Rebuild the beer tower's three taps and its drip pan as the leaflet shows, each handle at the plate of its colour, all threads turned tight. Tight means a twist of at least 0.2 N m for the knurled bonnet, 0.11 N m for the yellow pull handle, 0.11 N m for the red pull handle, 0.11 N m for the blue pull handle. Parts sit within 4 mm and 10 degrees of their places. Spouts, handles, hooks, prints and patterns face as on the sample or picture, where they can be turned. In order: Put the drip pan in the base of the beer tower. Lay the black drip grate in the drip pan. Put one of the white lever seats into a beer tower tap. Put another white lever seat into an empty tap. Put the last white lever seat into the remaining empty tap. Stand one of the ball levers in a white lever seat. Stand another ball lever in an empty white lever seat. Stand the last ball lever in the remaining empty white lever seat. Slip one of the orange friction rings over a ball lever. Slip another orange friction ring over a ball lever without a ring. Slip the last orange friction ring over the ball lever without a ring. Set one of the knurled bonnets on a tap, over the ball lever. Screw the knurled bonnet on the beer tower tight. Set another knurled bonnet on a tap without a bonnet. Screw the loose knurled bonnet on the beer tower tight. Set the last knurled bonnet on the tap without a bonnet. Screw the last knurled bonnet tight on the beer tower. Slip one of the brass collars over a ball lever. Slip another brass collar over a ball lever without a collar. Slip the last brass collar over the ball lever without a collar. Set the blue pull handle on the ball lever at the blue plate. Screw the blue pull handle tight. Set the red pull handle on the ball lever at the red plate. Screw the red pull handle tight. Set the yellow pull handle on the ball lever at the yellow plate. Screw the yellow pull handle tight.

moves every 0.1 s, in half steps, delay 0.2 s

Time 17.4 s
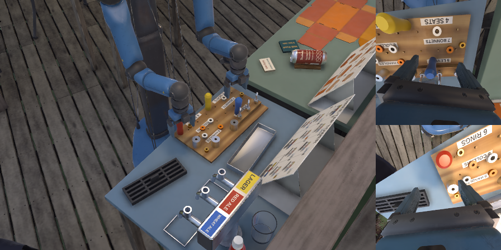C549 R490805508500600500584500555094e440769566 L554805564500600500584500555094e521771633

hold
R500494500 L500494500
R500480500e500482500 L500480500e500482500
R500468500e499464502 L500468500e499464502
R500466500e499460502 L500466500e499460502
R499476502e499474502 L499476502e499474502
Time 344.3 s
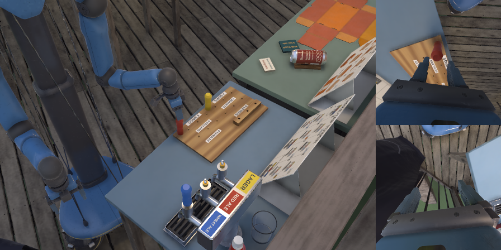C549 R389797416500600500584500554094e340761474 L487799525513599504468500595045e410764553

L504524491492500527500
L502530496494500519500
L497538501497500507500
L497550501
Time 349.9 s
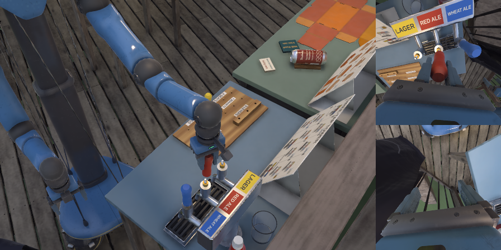C549 R390798415500600500584500554094e340761474 L514740417500600500409499459034e468698480

L497498501
hold
hold
L500500500
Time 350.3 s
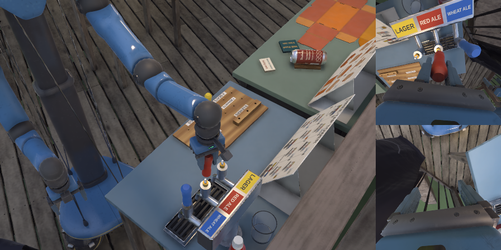C549 R390798415500600500584500554094e340761474 L513739417500600500409500460034e468698480

hold
L499500502
L497502507
L496508514
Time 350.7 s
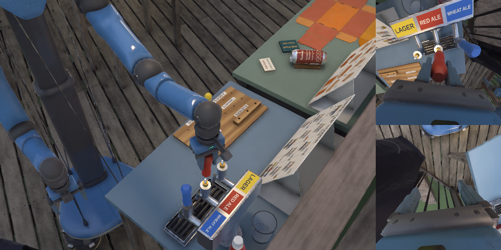C549 R390798415500600500584500554094e340761474 L513740417500600500409500460034e468698480

L498520510
L498534505
L499542502
L500544500
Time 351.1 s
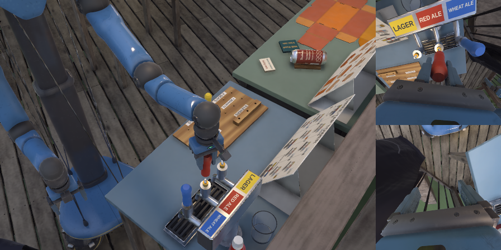C549 R390798415500600500584500554094e340761474 L513743418500600500409500460034e467702481

L500532500
L498520499
L498512499
L499510502
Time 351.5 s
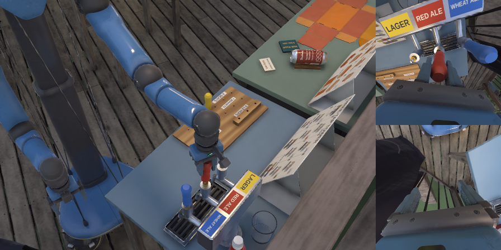C549 R390798415500600500584500554094e340761474 L513751418500600500409500460034e466706482

hold
L500502500
hold
hold
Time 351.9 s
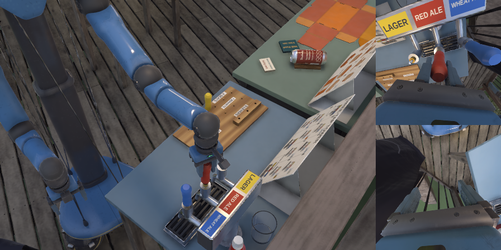C549 R390798415500600500584500554094e340761474 L513753419500600500409500460034e466707482

L497504501
L496510500
L496514498
L498510499500508500500
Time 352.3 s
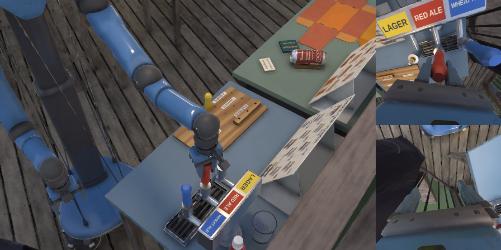C549 R390798415500600500584500554094e340761474 L513754418500600500409500460034e466707482

L500506500500550500500
L500504500500594500500
L502504501501614503500
L504504500501620503500
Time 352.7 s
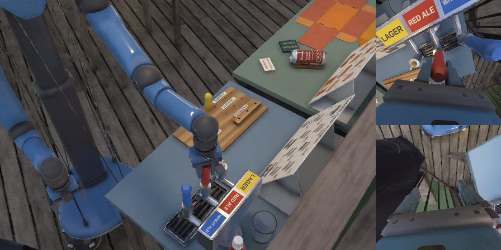C549 R390797415500600500584500554094e340761474 L512755418500600500401500484034e466707482

L504504500501620503500
L502504501500618500500
L502504501500618500500
L503504499502620501500
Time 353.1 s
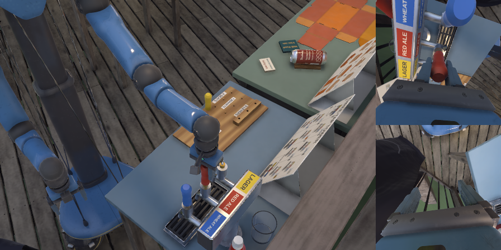C549 R390798415500600500584500554094e340761474 L513755418500600500426500567034e466705482

L503504497502620501500
L501504498502618501500
L501504498500618500500
L501504498500618500500
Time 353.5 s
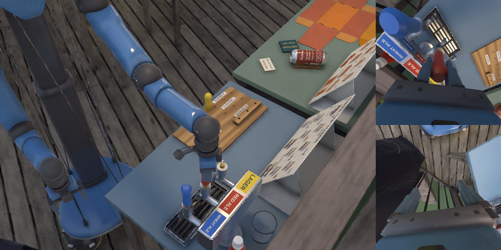C549 R389798415500600500584500554094e340761474 L513756417500600500507500600034e466704481

L499504497500618500500
L499504497500620500500
L499504497500618500500
L498504499500618500500
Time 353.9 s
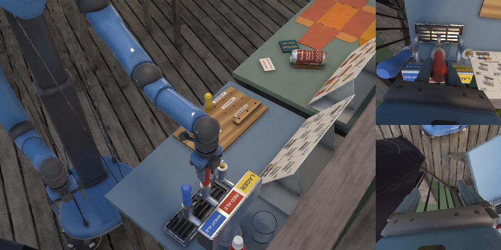C549 R390798415500600500584500554094e340761474 L513756417500600500575500566034e466704481

L498504499500620500500
L498504499498618499500
L497504501498618499500
L497504501498618499500
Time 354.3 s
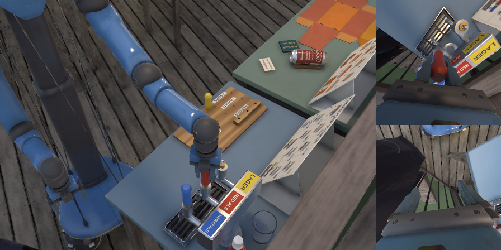C549 R390798415500600500584500554094e340761474 L512756416499600500596501471034e466704481

L499504502500618500500
L499504502498620499500
L499504502498618499500
L501504503498618499500
